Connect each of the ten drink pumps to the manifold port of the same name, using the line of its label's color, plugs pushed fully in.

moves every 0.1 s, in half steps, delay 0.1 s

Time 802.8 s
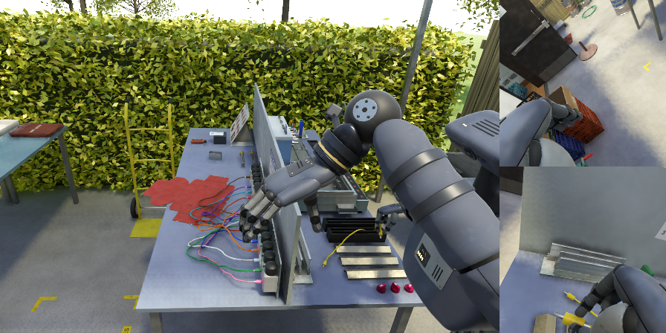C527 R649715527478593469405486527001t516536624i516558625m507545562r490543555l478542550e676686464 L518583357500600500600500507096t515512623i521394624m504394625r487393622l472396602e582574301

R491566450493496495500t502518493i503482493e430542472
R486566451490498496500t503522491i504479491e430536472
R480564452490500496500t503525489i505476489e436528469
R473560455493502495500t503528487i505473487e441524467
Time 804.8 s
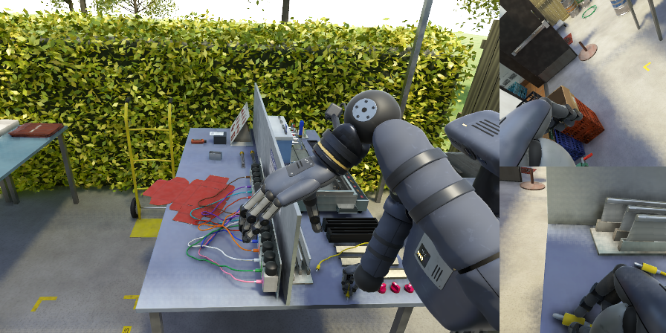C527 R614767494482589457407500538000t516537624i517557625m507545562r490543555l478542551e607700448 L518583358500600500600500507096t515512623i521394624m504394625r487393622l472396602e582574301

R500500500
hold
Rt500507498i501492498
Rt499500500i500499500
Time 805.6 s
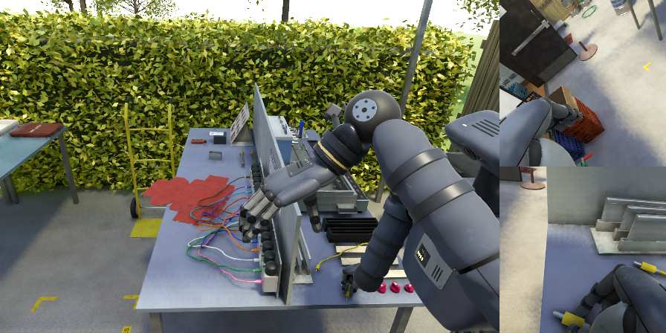C527 R614767494482589457407500538003t517534624i516560626m507545563r490543555l478542550e607700448 L518583357500600500600500507096t515512623i521394624m504394625r487393622l472396602e582574301

Rt498494500i499504499m500497504r501496504l501497503
Rt498497500m500497506r500499505l501497504
Rm500500505r500499503l501498506
Rm500500504r500500506
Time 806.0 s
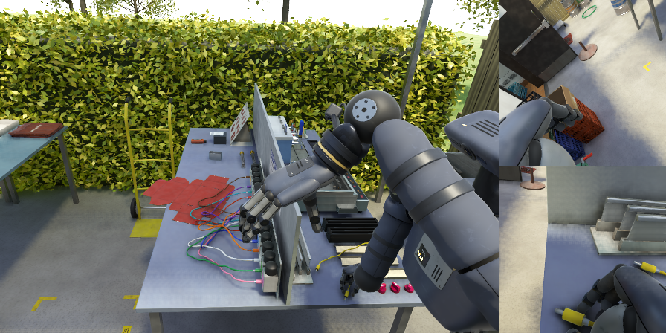C527 R614767494483589457407500538010t516529624i515565625m507543567r490541560l479539554e607700448 L518583358500600500600500507096t515512623i521394624m504394625r487393622l472396602e582574301

hold
Rm500500502r500499505l500500503
Rm499500502r500500502
hold
Rm500500502
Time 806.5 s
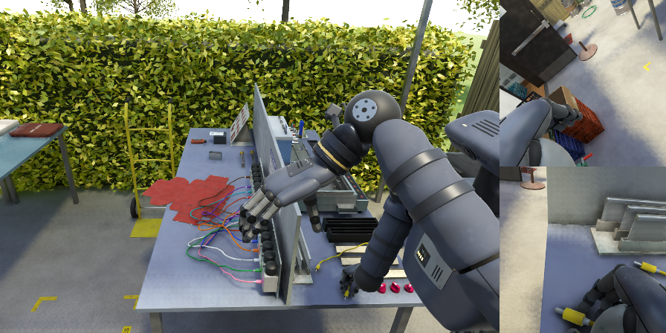C527 R614767494482589457407500538010t515529624i515565625m507543570r490540565l479539559e607700448 L518583358500600500600500507096t515512623i521394624m504394625r487393622l472396602e582574301

R503490505504504501500m500500502
R508474514512508500500m500500502e475494506
R519464532517510497500m500501502e460490530
R532464552517512495500e466492555
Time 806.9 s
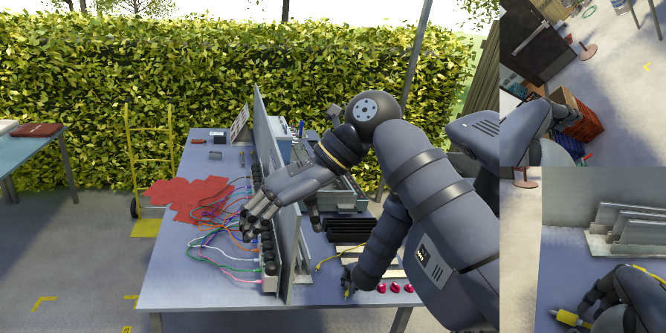C527 R616763497481591463409498541010t515529624i515565625m506543573r490540566l478539559e604699449 L518583357500600500600500507096t515512623i521394624m504394625r487393622l472396602e582574301

R543472568515514495500e501502551
R549478580511514494500e542514530
R555482583512514492500e568518516
R555482583511516494500e573516515
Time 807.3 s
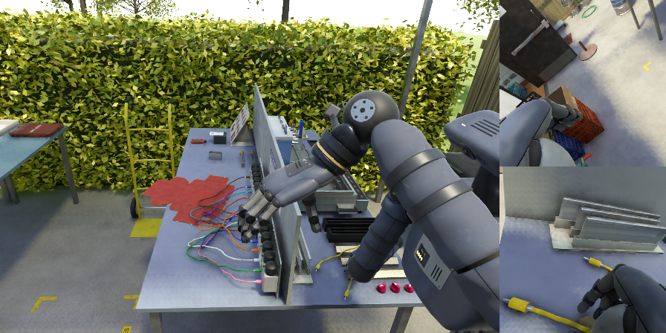C527 R623758511482595474413497549010t515529624i515565625m507544574r490540566l478539559e605700458 L518583358500600500600500507096t515512623i521394624m504394625r487393622l472396602e582574301

R555486579509516493500e561508533
R560496577507514493500e548502549
R564502578507514493500e545498559
R566504576505514493500
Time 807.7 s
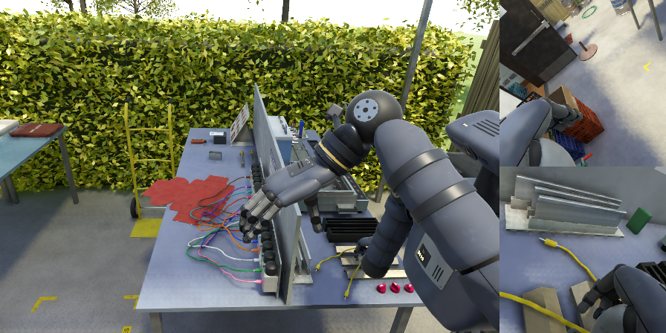C527 R638756532485597484420497559010t515529624i515565625m507544574r490540566l478539559e618702466 L518583357500600500600500507096t515512623i521394624m504394625r487393622l472396602e582574300

R566504574505514493500
R566504574505514493500e558488549
R561502568505514493500e569488534
R553502558503512494500e570488520
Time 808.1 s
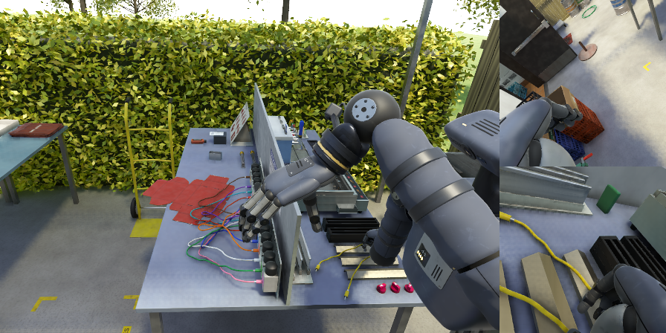C527 R653757549488599488426499568010t515529624i515565625m507544574r490540566l478539559e630700478 L518583358500600500600500507096t515512623i521394624m504394625r487393622l472396602e582574301

R536502539503508496500e553490511
hold
R502500502
hold
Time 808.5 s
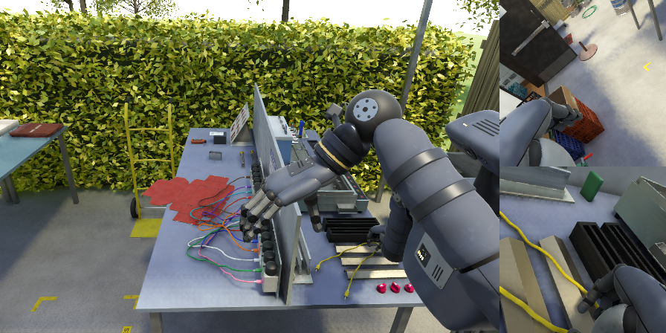C527 R659757556490599490430500571010t515529624i515565625m507544574r490540566l478539559e641697482 L519583358500600500600500507096t515512623i521394624m504394625r487393622l472396602e582574301

hold
hold
hold
R502500498
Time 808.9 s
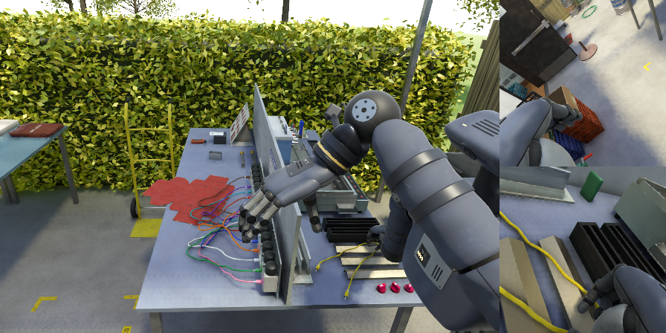C527 R659757556490599490430500571010t515529624i515565625m507544574r490540566l478539559e641698482 L518583357500600500600500507096t515512623i521394624m504394625r487393622l472396602e582574301

hold
hold
hold
R504502499500492498500e519498497
R508504499502482498500e537494496
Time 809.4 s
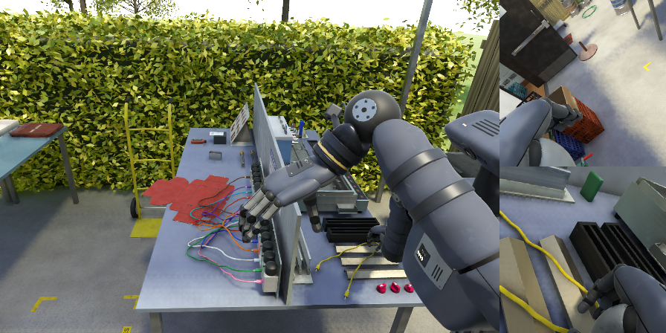C527 R659757556490599490430500571010t515529624i515565625m507544574r490540566l478539559e641698481 L518583358500600500600500507096t515512623i521394624m504394625r487393622l472396602e582574301

R511506498502474498500e540488505
R513506496502470498500e532486514
R511508498502476498500
R506514499502484498500
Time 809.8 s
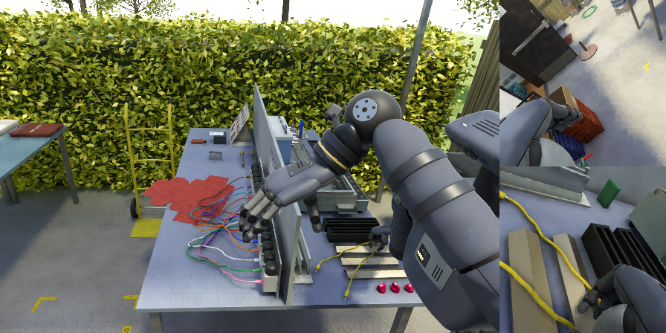C527 R662758555493599490418500557010t515529624i515565625m507544574r490540566l478539559e649695483 L518583358500600500600500507096t515512623i521394624m504394625r487393622l472396602e582574301

R502518498502490498500
R500522500
R500524500500500500500
R500522500
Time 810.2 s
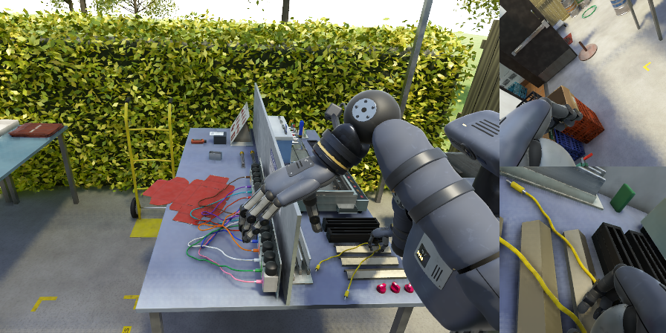C527 R662762555495600491413500550010t515529624i515565625m507544574r490540566l478539559e651694485 L518583358500600500600500507096t515512623i521394624m504394625r487393622l472396602e582574301

R500512500
hold
Rt500499501
R500502498t500498501
Rt500502501i500497501
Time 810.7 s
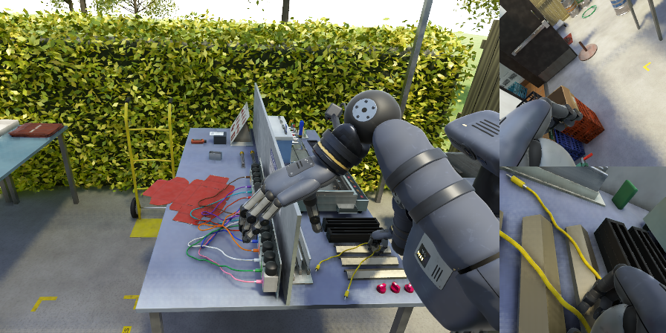C527 R662765555495600491414500550009t515530624i515565625m507544574r490540566l478539559e651693486 L518583357500600500600500507096t515512623i521394624m504394625r487393622l472396602e582574301

R500502498t500504500
R499502496t500505500i500496500
Rt501505500i501493500
R498500498t501504500i501493500
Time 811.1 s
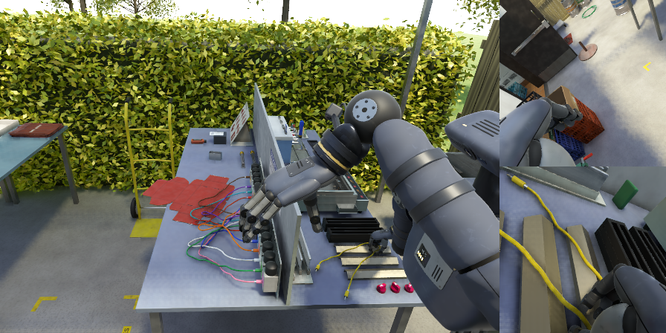C527 R662765555495599491414500550003t514535624i515562626m507544574r490540566l478539559e651694485 L518583358500600500600500507096t515512623i521394624m504394625r487393622l472396602e582574301

Rt501504500i501494500
Rt501504500i501493499
Rt501504500i501494499
Rt500504500i500495499
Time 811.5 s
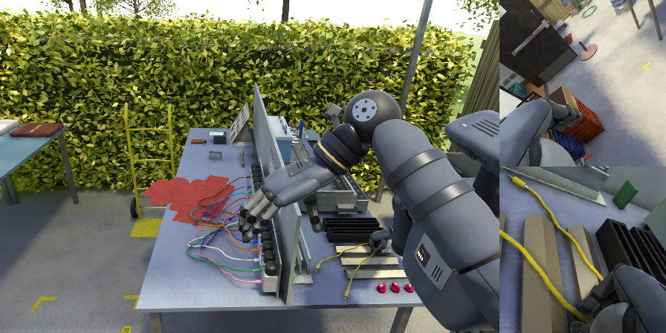C527 R662765554495599491414500550000t515539624i516554626m506544574r490540566l478539559e651694485 L518583357500600500600500507096t515512623i521394624m504394625r487393622l472396602e582574301

Rt500505500i500496499
Rt500506500i500496499
Ri501495499
Rt501503499i501497499
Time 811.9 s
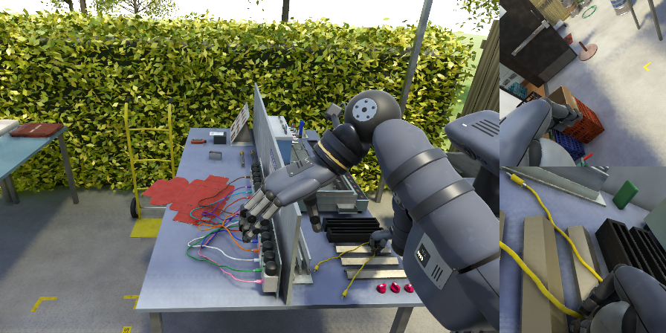C527 R662765554495599491414500550000t514541625i516554626m506544574r490540566l478539559e651694485 L518583358500600500600500507096t515512623i521394624m504394625r487393622l472396602e582574301

Rt502511496i502488496m500500499r500500499l501500499
Rt502521492i503480492m500500497r500500497l501500497
Rt503527489i504477489
Rt503527489i504477489m500500497r500500497
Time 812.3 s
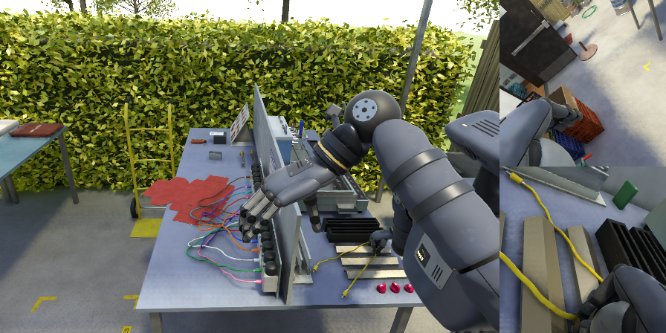C527 R662765554495599491414500550000t515541625i518550625m506544572r490540564l479539558e651694485 L518583358500600500600500507096t515512623i521394624m504394625r487393622l472396602e582574301

Rt502527490m500500497r500500497l501500497
Rm500500497
R500496500m500500497r500500497
R498480500500504500500m500500497r500500497l500500498
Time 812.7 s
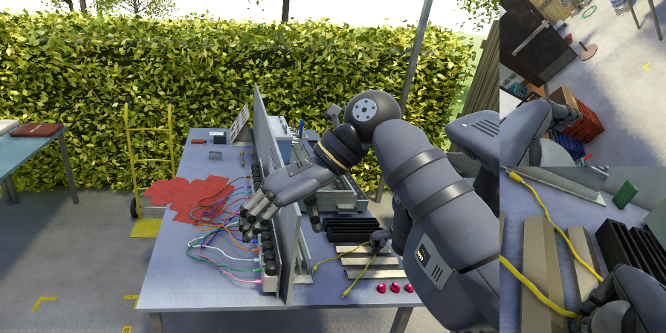C527 R662765554495599491414500550000t514543625i516552626m507544569r490540561l480539555e651694485 L518583358500600500600500507096t515512623i521394624m504394625r487393622l472396602e582574301

R494460499500506500500m500500497
R486448500502510502500m500500497r500501497l500501498
R477442502503512505500m500500497
R471436505506514503500l500501499e463514481
